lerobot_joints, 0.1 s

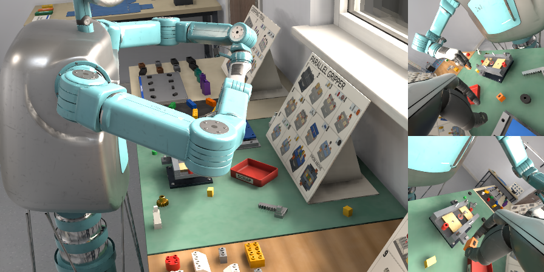R joints 85 40 -84 115 96 -57 -32, 394 -48 110, -1 2 -100, -19 98 2, 8, tips 15 31 124, 15 63 125, 7 45 62. L joints 88 43 -78 89 114 -78 -69, 489 160 133, 0 0 -100, 35 94 0, 10, tips 15 -29 124, 15 -65 125, 7 -44 74. Torso joints 233. Base. Camera 199 -1359 773, 11 90 -42, 99 -15 -6
{"right_j1.pos": 84.5, "right_j2.pos": 40.2, "right_j3.pos": -83.9, "right_j4.pos": 115.4, "right_j5.pos": 96.2, "right_j6.pos": -57.5, "right_j7.pos": -32.0, "right_grip.pos": 8, "right_thumb_x.pos": 14.9, "right_thumb_y.pos": 31.4, "right_thumb_z.pos": 124.4, "right_index_x.pos": 15.2, "right_index_y.pos": 62.8, "right_index_z.pos": 125.0, "right_middle_x.pos": 6.7, "right_middle_y.pos": 45.1, "right_middle_z.pos": 62.4, "left_j1.pos": 87.9, "left_j2.pos": 43.4, "left_j3.pos": -78.5, "left_j4.pos": 89.4, "left_j5.pos": 114.4, "left_j6.pos": -77.6, "left_j7.pos": -68.7, "left_grip.pos": 10, "left_thumb_x.pos": 15.1, "left_thumb_y.pos": -29.2, "left_thumb_z.pos": 124.4, "left_index_x.pos": 15.3, "left_index_y.pos": -64.6, "left_index_z.pos": 125.1, "left_middle_x.pos": 6.6, "left_middle_y.pos": -43.6, "left_middle_z.pos": 73.7, "t1.pos": 233.2, "forward.pos": 0.0, "left.pos": 0.0, "turn_left.pos": 0.0}

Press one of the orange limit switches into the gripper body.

{"right_j1.pos": 85.2, "right_j2.pos": 36.9, "right_j3.pos": -87.4, "right_j4.pos": 118.4, "right_j5.pos": 84.4, "right_j6.pos": -52.3, "right_j7.pos": -13.8, "right_grip.pos": 0, "right_thumb_x.pos": 16.0, "right_thumb_y.pos": 45.4, "right_thumb_z.pos": 120.4, "right_index_x.pos": 17.1, "right_index_y.pos": 49.1, "right_index_z.pos": 120.4, "right_middle_x.pos": 6.6, "right_middle_y.pos": 44.6, "right_middle_z.pos": 63.1, "left_j1.pos": 87.9, "left_j2.pos": 43.5, "left_j3.pos": -78.5, "left_j4.pos": 89.4, "left_j5.pos": 114.4, "left_j6.pos": -77.6, "left_j7.pos": -68.7, "left_grip.pos": 11, "left_thumb_x.pos": 15.2, "left_thumb_y.pos": -28.6, "left_thumb_z.pos": 124.8, "left_index_x.pos": 15.2, "left_index_y.pos": -64.9, "left_index_z.pos": 125.7, "left_middle_x.pos": 6.5, "left_middle_y.pos": -43.6, "left_middle_z.pos": 73.3, "t1.pos": 233.2, "forward.pos": 0.0, "left.pos": 0.0, "turn_left.pos": 0.0}
